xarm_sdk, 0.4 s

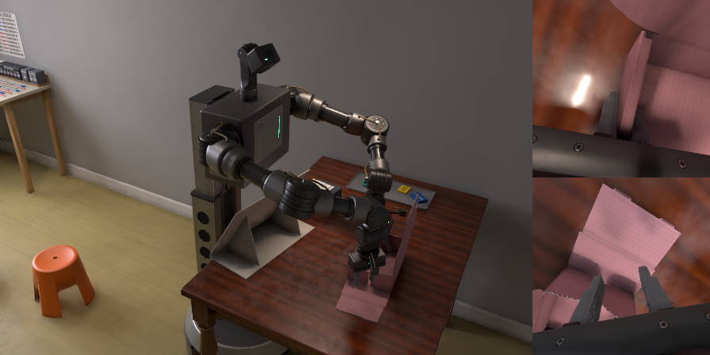R 606 -196 91, -3 11 -99, -70 -71 -6, 45. L 606 116 22, 38 3 -92, 8 -100 0, 10. Base. Camera 921 -1431 1184, -42 76 -50, 87 49 1
right.set_servo_cartesian([606.0, -195.8, 90.8, -176.6, 5.8, -44.4])
right.set_gripper_position(350)
left.set_servo_cartesian([606.4, 115.6, 22.2, -179.9, -22.5, 4.4])
left.set_gripper_position(76)
base.move(0.0, 0.0, 0.0)

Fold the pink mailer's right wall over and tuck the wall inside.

right.set_servo_cartesian([608.6, -234.8, 73.4, -178.0, 3.6, -28.1])
left.set_servo_cartesian([608.7, 116.1, 13.9, -180.0, -23.9, 4.5])
left.set_gripper_position(72)
